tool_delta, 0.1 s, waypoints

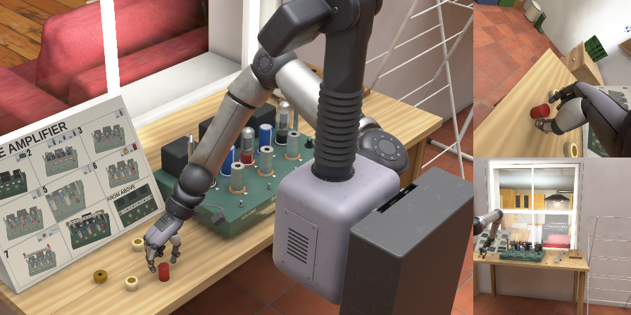R -137 1038 1192, 0 100 0, -80 0 -60, 23, tips 13 15 104, 13 64 106, 5 37 63, -9 34 56. Base. Camera 1080, 1 54 84, 100 -2 0

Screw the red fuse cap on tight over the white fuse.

R500500512500501501492t500505500i500492500m500500500r500500499 B500501500
